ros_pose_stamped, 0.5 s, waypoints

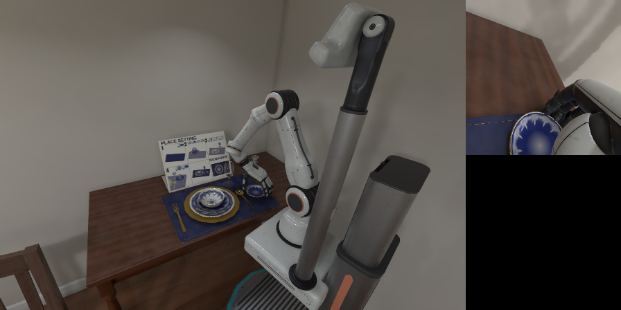R 430 -162 26, 0 -1 -100, -80 -60 1, 112, tips 22 2 177, 30 134 178, 5 135 178, -17 130 172, -40 132 153. Base. Camera -213 643 770, 65 -61 -46, -67 -74 4
pose: {position: {x: 0.4295, y: -0.1622, z: 0.0256}, orientation: {x: 0.896, y: -0.445, z: 0.002, w: 0.004}}
gripper: {position: 0.1119}
thumb: {thumb_x: 0.0215, thumb_y: 0.0015, thumb_z: 0.1768}
index: {index_x: 0.0302, index_y: 0.1341, index_z: 0.1776}
middle: {middle_x: 0.0053, middle_y: 0.1354, middle_z: 0.1778}
ring: {ring_x: -0.0175, ring_y: 0.1297, ring_z: 0.1724}
little: {little_x: -0.0396, little_y: 0.1319, little_z: 0.1530}
base: {forward: 0.0000, left: 0.0000, turn_left: 0.000}

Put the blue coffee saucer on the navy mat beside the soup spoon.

pose: {position: {x: 0.4294, y: -0.1621, z: 0.0257}, orientation: {x: 0.896, y: -0.445, z: 0.003, w: 0.004}}
gripper: {position: 0.1277}
thumb: {thumb_x: 0.0214, thumb_y: -0.0091, thumb_z: 0.1767}
index: {index_x: 0.0304, index_y: 0.1433, index_z: 0.1775}
middle: {middle_x: 0.0052, middle_y: 0.1452, middle_z: 0.1778}
ring: {ring_x: -0.0175, ring_y: 0.1426, ring_z: 0.1725}
little: {little_x: -0.0396, little_y: 0.1408, little_z: 0.1489}
